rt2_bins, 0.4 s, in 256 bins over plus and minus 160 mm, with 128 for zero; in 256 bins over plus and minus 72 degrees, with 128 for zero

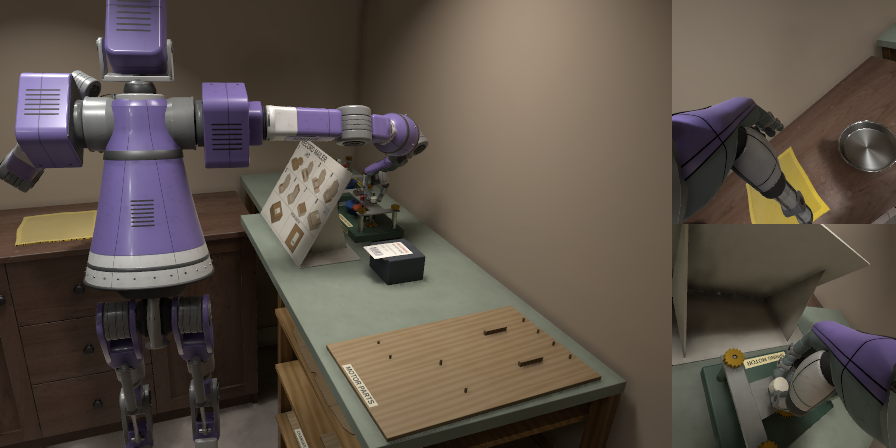R 258 -643 127, 1 0 -100, 64 77 1, 14, tips 15 30 124, 24 59 126, 6 59 125, -10 43 56. L 495 175 246, 0 0 -100, -100 0 0, 96, tips 15 12 123, 21 -106 124, 4 -106 125, -13 -107 122. Base. Camera -1297 -151 725, 89 -21 -39, -22 -98 4

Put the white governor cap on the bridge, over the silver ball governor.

0 129 131 124 130 132 128 254 128 128 128 128 128 128 128 128 128 128 128 128 128 128 128 128 128 128 0 128 128 128 128 128 128 128 128 128 128 128 128 128 128 128
